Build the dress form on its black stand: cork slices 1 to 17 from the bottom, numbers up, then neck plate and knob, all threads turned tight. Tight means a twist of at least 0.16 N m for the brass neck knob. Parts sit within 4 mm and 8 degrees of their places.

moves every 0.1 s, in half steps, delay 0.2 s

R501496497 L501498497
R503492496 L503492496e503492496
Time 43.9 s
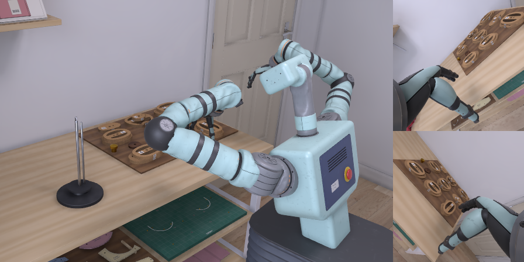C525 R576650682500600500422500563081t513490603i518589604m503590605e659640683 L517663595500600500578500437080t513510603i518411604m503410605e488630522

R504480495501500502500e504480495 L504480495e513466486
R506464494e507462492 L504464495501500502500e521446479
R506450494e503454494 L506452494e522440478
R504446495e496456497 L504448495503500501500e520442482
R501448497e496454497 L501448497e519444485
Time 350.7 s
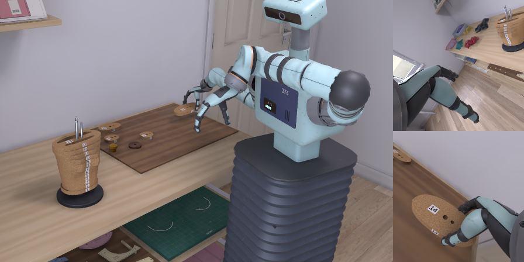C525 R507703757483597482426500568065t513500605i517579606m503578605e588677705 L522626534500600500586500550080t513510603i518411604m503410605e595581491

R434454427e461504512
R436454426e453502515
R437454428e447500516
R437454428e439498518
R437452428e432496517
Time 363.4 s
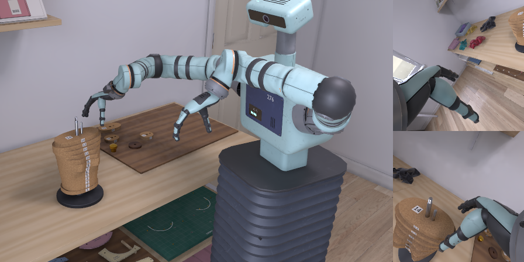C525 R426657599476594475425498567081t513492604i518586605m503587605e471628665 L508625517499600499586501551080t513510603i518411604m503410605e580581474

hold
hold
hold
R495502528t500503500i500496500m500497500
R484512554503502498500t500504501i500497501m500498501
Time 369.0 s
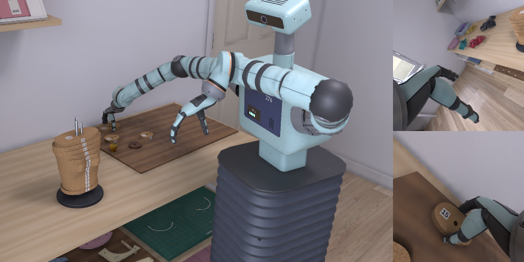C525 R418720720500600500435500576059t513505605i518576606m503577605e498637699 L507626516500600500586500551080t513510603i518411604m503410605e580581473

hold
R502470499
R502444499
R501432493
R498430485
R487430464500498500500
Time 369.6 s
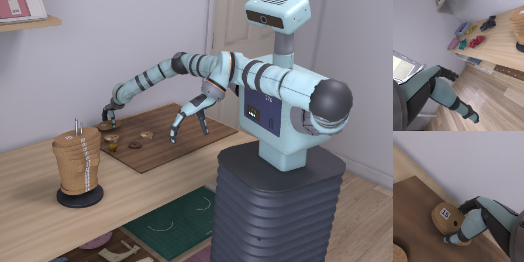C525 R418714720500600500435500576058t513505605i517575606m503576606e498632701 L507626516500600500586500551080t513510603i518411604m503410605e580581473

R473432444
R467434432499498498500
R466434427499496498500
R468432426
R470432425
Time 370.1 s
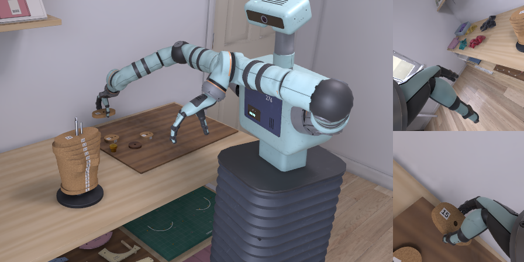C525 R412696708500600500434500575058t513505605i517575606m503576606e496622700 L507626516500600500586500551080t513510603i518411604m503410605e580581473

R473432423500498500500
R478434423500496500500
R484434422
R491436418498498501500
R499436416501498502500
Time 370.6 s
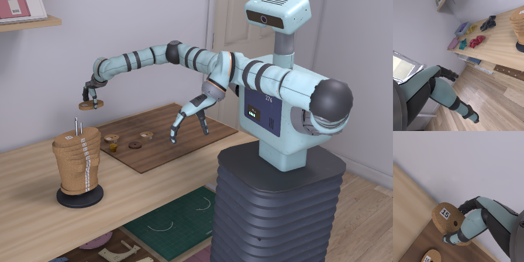C525 R404679688501600500432500573058t513505605i517575606m503576606e490621695 L507626516500600500586500551080t513510603i518411604m503410605e580581473

R505438415500496500500
R512440415
R520440416500498500500
R524442416500498500500
R528444414
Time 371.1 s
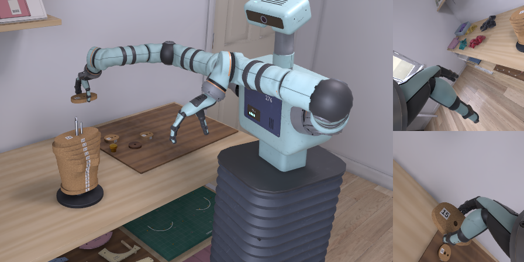C525 R403662665500600500430500572058t513505605i517575606m503576606e484620688 L507626516500600500586500551080t513510603i518411604m503410605e580581473

R528444414500498500500
R528444414
R527448412499498498500
R524452411
R520458409500498500500e470466439
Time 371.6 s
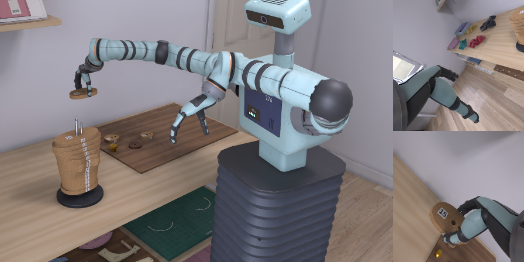C525 R410648641500600501429499571058t513505605i517575606m503576606e477617679 L507626516500600500586500551080t513510603i518411604m503410605e580581474

R517464403e474452432
R514472401500498500500e478450428
R508474399e483448420
R505482399e485458412
R503486402e490470412
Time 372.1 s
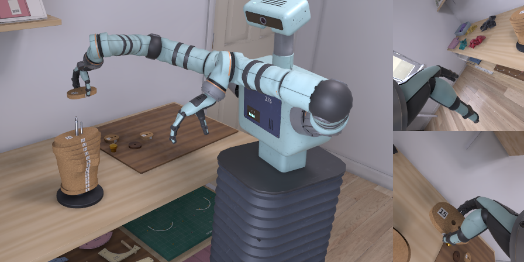C525 R414638615500600501428499570058t513505605i517575606m503576606e470607662 L507626515500600500586500551080t513510603i518411604m503410605e580581474

R502494417498498501500e493484422
R500494438e496488436
R500494468e498498464
Rt499516498i501487499m500496499
hold
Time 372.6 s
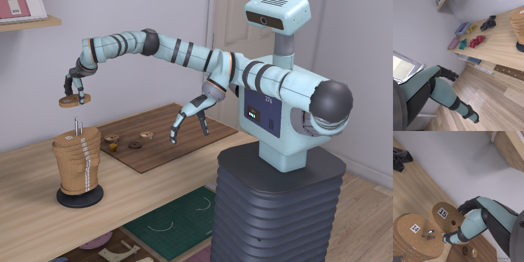C525 R414636591500600501428499569058t513505605i517575606m503576606e468599641 L507626515500600500586500551080t513510603i518411604m503410605e580581474

hold
R503496501t502517499i499489500
hold
hold
hold
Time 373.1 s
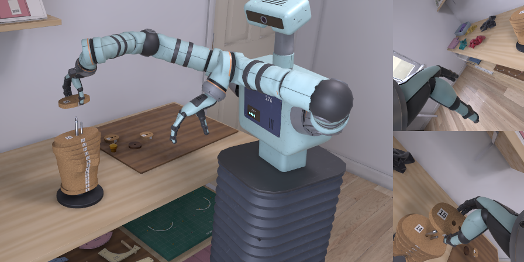C525 R414635590500600501427500569058t511504604i519574605m503575605e468599639 L507626516500600500586500551080t513510603i518411604m503410605e580581473

hold
hold
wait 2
R504498503
hold
hold
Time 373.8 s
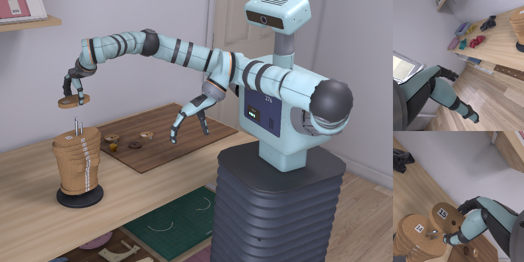C525 R414635590500600501427499569058t512505604i518575605m503576605e468599640 L507626515500600500586500551080t513510603i518411604m503410605e580581473

hold
R508518493497502504500
R512538484496504505500t503517499i500488500
R509540488497504504500
R504534495
R503524498
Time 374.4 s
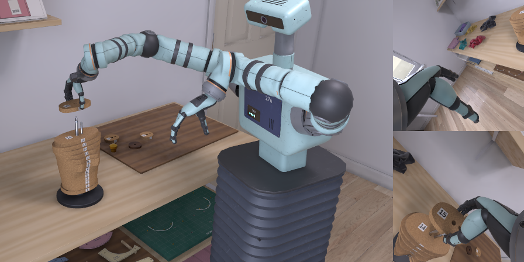C525 R415640589498600499428499570058t512505604i518575605m503575605e467601640 L507626515500600500586500551080t513510603i518411604m503410605e580581473

R504516500
R505512502
R505512504
hold
R503500501
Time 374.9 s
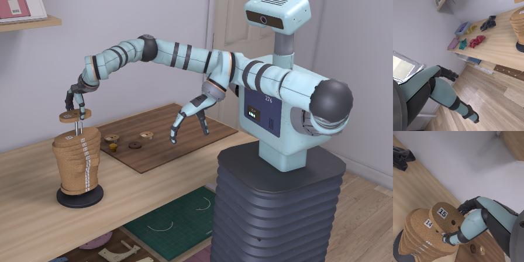C525 R415647588497600499429499571058t513505605i518575605m503575605e467604640 L507626515500600500586500551080t513510603i518411604m503410605e580581474

hold
hold
R504500503500498500500
R504504503
R503506501500498500500
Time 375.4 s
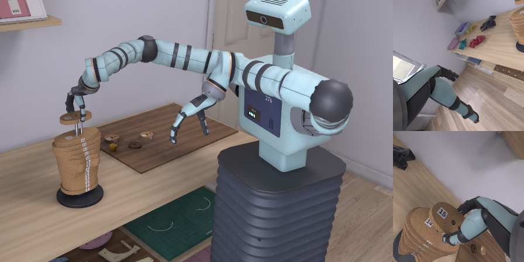C525 R415649588497600499429499570058t513505605i518575605m503575605e467604640 L507626515500600500586500551080t513510603i518411604m503410605e580581473

R502504499t500517499
R502504499
R503504501
R503502501
hold
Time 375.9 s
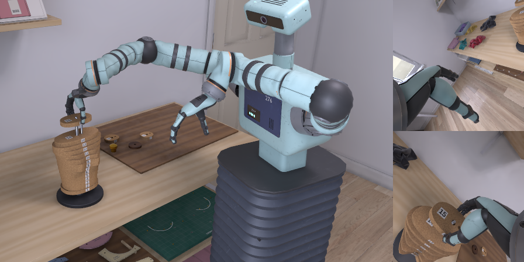C525 R415651588497600499428499569058t513505605i518575605m503575605e466606640 L507626515500600500586500551080t513510603i518411604m503410605e580581473

hold
hold
R503508501
R503520501500502500500
R503532501
R501540502
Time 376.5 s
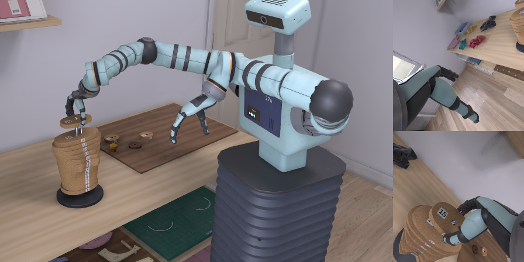C525 R415652588497600499428499569058t513505605i518575605m503575605e466607640 L507626515500600500586500551080t513510603i518411604m503410605e580581474

R501534502
R503522501t501513500i499491500m500497500
R503512501t500504500i500497500m500499500
Rt500499500i500501500m500501500
R503498501t500499500i500501500m500502500
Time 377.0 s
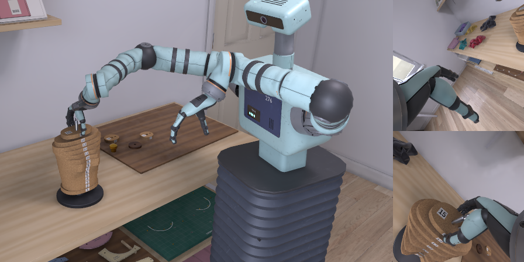C525 R415662588497600499429499570058t513505605i518575605m503575605e466611640 L507626515500600500586500551080t513510603i518411604m503410605e580581474

Rt500499500i500502500m500502500
Rt500498500i500502500m500503500
Rt500494500i500506500m500505500
hold
Ri500503500
hold
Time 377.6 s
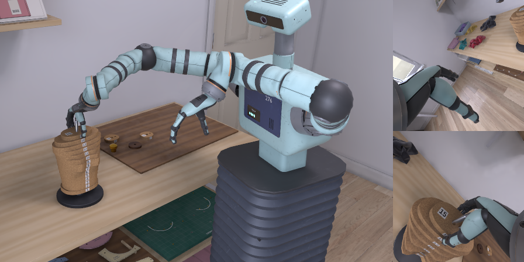C525 R415663588497600499429499570067t513500604i518579605m503580605e466612640 L507626515500600500586500551080t513510603i518411604m503410605e580581473

Re498526497
Re498552497
Re500564496
Re502566492
Re504568486
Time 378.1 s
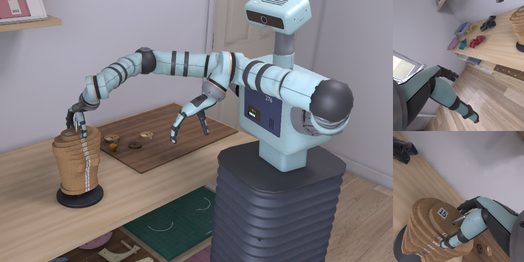C525 R415662588497600499429499570073t513496604i518582605m503582605e465617640 L507626515500600500586500551080t513510603i518411604m503410605e580581473

Re508568482
Re511566475
Re514562472
Re513550474
hold
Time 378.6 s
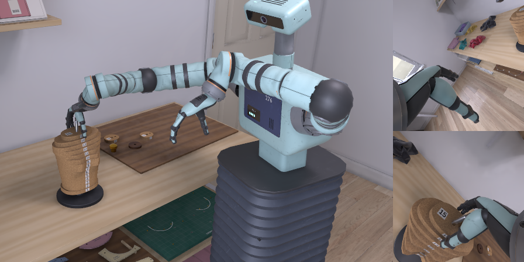C525 R415662588498600499429499570073t513496604i518582605m503582605e467634637 L507626515500600500586500551080t513510603i518411604m503410605e580581474

hold
hold
R504470500
R504444500e484434509
R505432502e483416510
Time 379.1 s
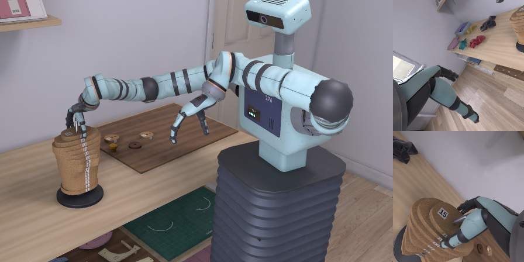C525 R415663588497600499429499570073t513496604i518582605m503582605e469640635 L507626515500600500586500551080t513510603i518411604m503410605e580581473

R506428503e489416509
R506430506e494422510
R504438516500500500500t500503500i500497500m500497500e498430513
R507480542i499498500m500498500e502458545
R509522570t500509501i499495501m500496500e507482574
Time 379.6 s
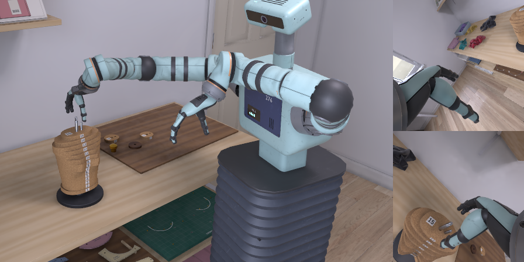C525 R415646588497600499429498570073t513496604i518582605m503582605e465619638 L507626515500600500586500551080t513510603i518411604m503410605e580581474

R508546589t500502500i500499500m500499500e512502587
R509550594501500497500t500507500i500495500m500497500e517518584
R510554593t500498499i500501499m501500500
R509552591t500497500
R511554590m500501500
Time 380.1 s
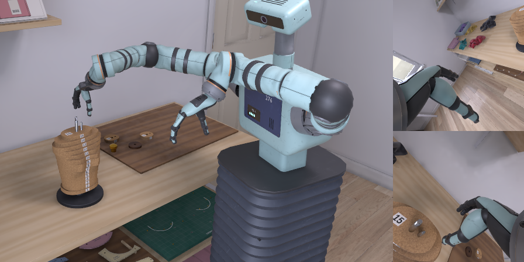C525 R417652607497600500429498570062t513503605i518577606m503579605e468615658 L507626516500600500586500551080t513510603i518411604m503410605e580581473

R511552590
R509552591
R510552593
R511552590
R511552590
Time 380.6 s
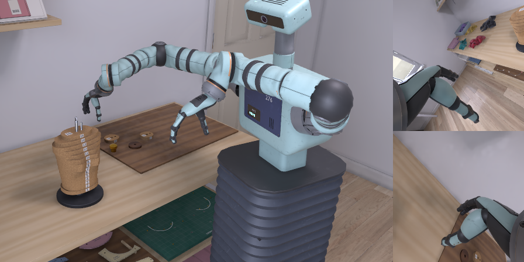C525 R419668632498600500429499570066t513500605i518579605m503579605e477619679 L507626515500600500586500551080t513510603i518411604m503410605e580581473

R509552591501502497500
R511552590
R511552590
R509552591
R509552591
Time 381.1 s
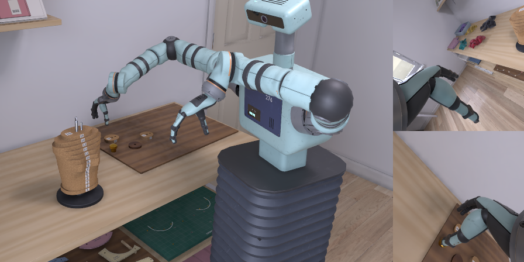C525 R422683657499600500429500570066t513500605i517579605m503579605e488616693 L507626516500600500586500551080t513510603i518411604m503410605e580581473

R512550587
R510546575
R507542562
R507536549
R506530536
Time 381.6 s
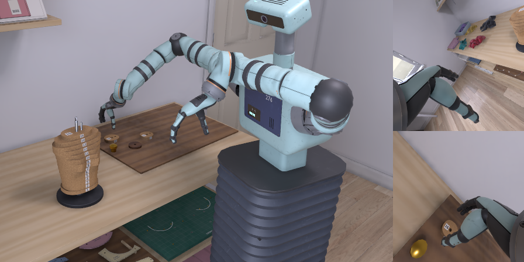C525 R424698681500600500429500571066t513500605i517579605m503579605e494614698 L507626516500600500586500551080t513510603i518411604m503410605e580581473

R506528531502500499500
R506524527
R504514516
hold
hold
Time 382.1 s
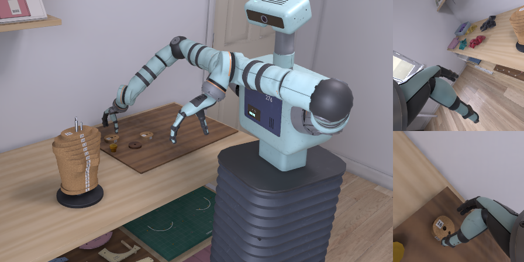C525 R425708692500600500429500570066t513500605i517579605m503579605e495618699 L507626516500600500586500551080t513510603i518411604m503410605e580581473

hold
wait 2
R501494497
hold
hold
R503496498
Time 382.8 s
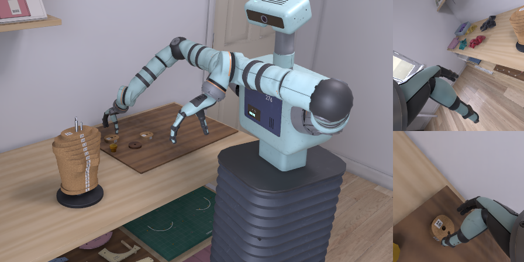C525 R424709692500600500429500571066t513500605i517579605m503579605e495618699 L507626516500600500586500551080t513510603i518411604m503410605e580581473

hold
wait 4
R503518498
R503540498498498501500
R504538500
R504528500t500501499i500496500m500497500
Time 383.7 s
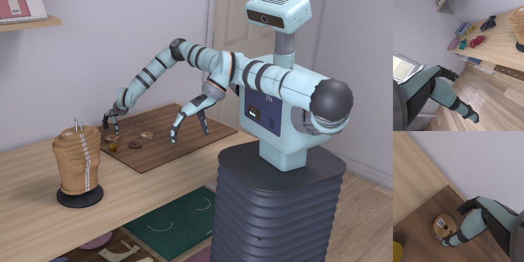C525 R425712692500600500429500570066t513500605i517579605m503579605e495619699 L507626516500600500586500551080t513510603i518411604m503410605e580581473

R504520500t500503499m500496500
R503516498t500499500i500498500m500499500
R502508499t500506500i500495500m500497500
Rt500502500i500499500m500499500
hold
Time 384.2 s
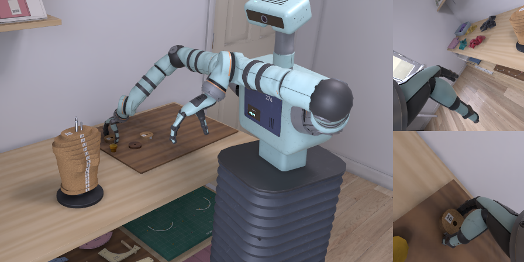C525 R425720692500600500429500570062t513501604i517576605m503576605e494626698 L507626516500600500586500551080t513510603i518411604m503410605e580581473

Rt500502500i500496500m500497500
Rt500506500i500494500m500495500
Ri500494500m500495500
Rt500501500i501500500m500495500
Rt500502500i500499500m500500501
Rt500509500i500494500m500499500
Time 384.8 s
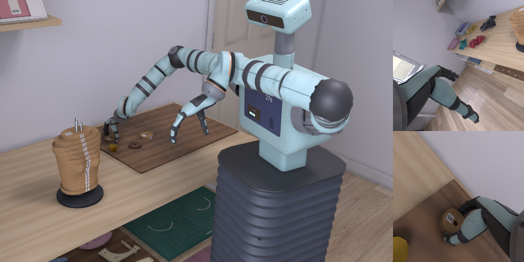C525 R425720692500600500429500570053t513506604i518571605m503571605e494627698 L507626516500600500586500551080t513510603i518411604m503410605e580581473

Rt501517499i499490499m500497499
Rt501520498i500487499m500494499
hold
Rt501519498i500487499m500493499
hold
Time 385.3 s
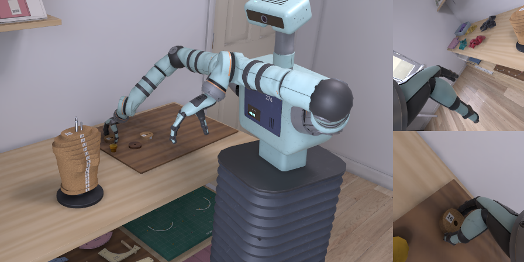C525 R425720692500600500429500570051t513507604i518570605m503571605e494627698 L507626516500600500586500551080t513510603i518411604m503410605e580581473

hold
R503470501
R502444499
R500432496
R496428489
R482426471
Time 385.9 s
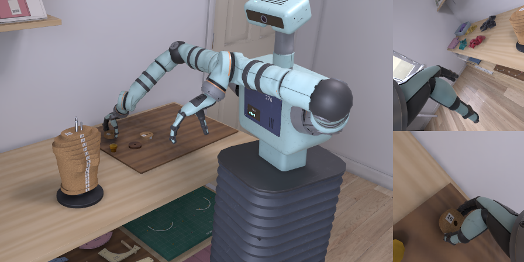C525 R425712692500600500429500570050t512507604i518570605m503570605e495622699 L507626516500600500586500551080t513510603i518411604m503410605e580581473

R466424455
R460424444
R458424441
R462422439
R468420438499498503500
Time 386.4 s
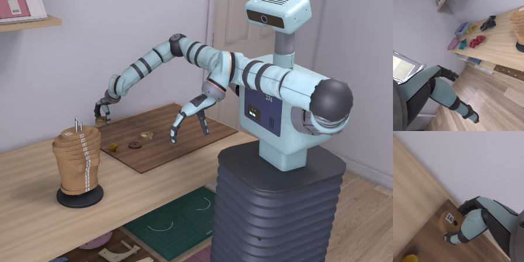C525 R417693681500600500429500570050t512507604i518570605m503570605e494615697 L507626516500600500586500551080t513510603i518411604m503410605e580581473

R476420433
R484420431
R492422429
R500424427t502520498i499487499
R510426423
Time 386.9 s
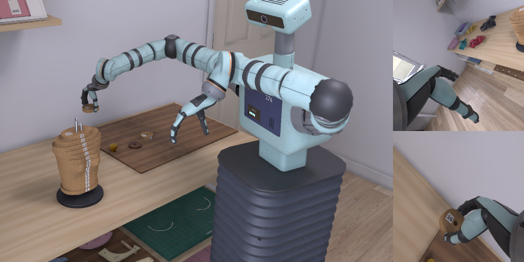C525 R409674665499600499428500569050t512507604i518570605m503570605e488615692 L507626516500600500586500551080t513510603i518411604m503410605e580581473

R519428423
R526430424
R531432423500498500500
R531436421
R529442415
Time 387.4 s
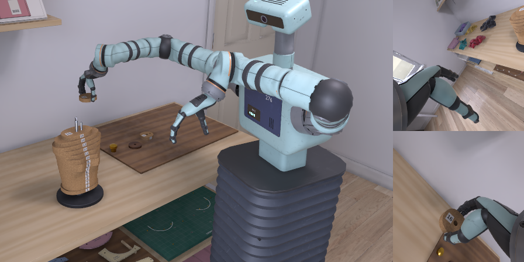C525 R413653642499600499428499569050t513507605i518570605m503570605e481613684 L507626516500600500586500551080t513510603i518411604m503410605e580581474

R524448411
R519454407e467468429
R512464402e471454423
R508472399e475454413
R503480398e481458408 Le498498501
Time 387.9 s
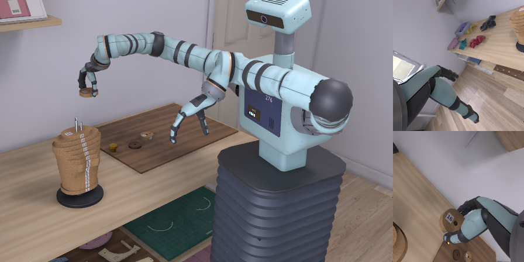C525 R418639618499600500427499569050t513507605i517570605m503570605e473607669 L507626516500600500586500551080t513510603i518411604m503410605e580581474

R499484400e486464405 Le500498500
R499492416e492478415
R497494437e495488434
R500496468e499494466
R502496492e499498487
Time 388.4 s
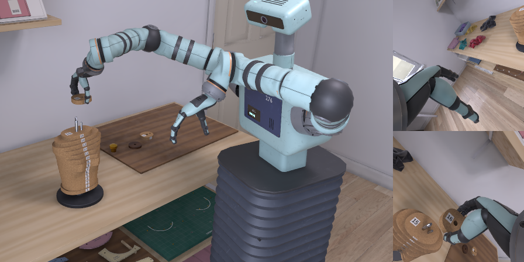C525 R418636592499600500427499569050t513507605i517570605m503570605e469597646 L507626515500600500586500551080t513510603i518411604m503410605e580581474

Re498506497
hold
hold
hold
hold
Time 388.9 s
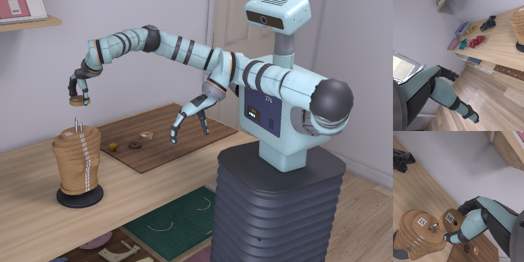C525 R418636590499600500427499569050t513507605i517570605m503570605e469596642 L507626516500600500586500551080t513510603i518411604m503410605e580581474

hold
R504498503
hold
hold
hold
hold
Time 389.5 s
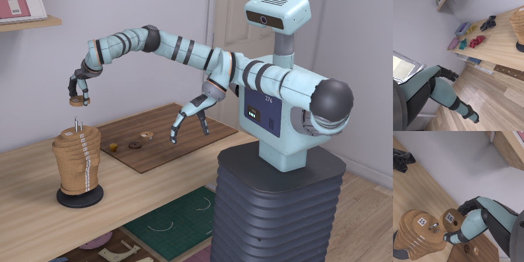C525 R418636590499600500427499569050t513507605i517570605m503570605e469596642 L507626515500600500586500551080t513510603i518411604m503410605e580581474

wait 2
R492516493
R483536486500498500500
R487542489
R494538494
R499528498
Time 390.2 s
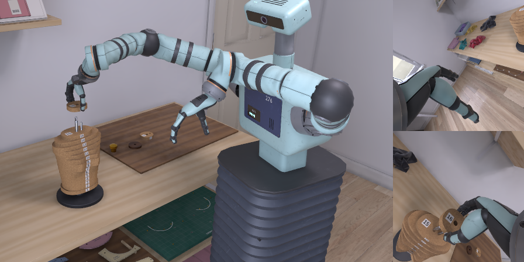C525 R415641588499600500427500568050t513507605i517570605m503570605e468599640 L507626515500600500586500551080t513510603i518411604m503410605e580581474

R503518501
R506514503t500519497m501494499
R506512503
R504506503
hold
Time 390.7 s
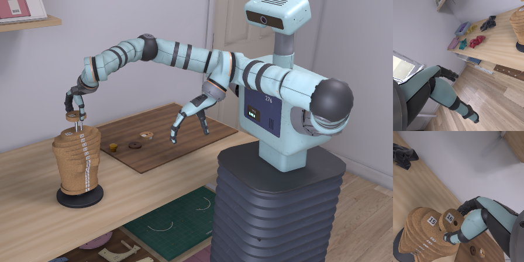C525 R415649588499600500427499568050t513507604i518570605m504570605e467603639 L507626515500600500586500551080t513510603i518411604m503410605e580581474

hold
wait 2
R504500503
R503504501501500502500
R503506501
R502504499
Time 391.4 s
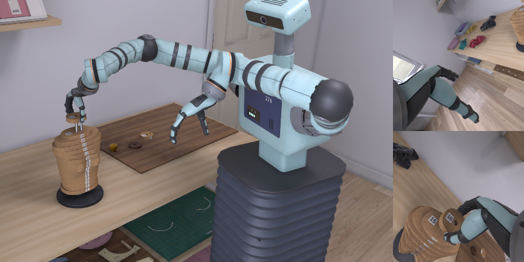C525 R415650588499600500427499568050t513507604i518570605m504570605e467604640 L507626515500600500586500551080t513510603i518411604m503410605e580581474

R502506499
R503508501
hold
hold
hold
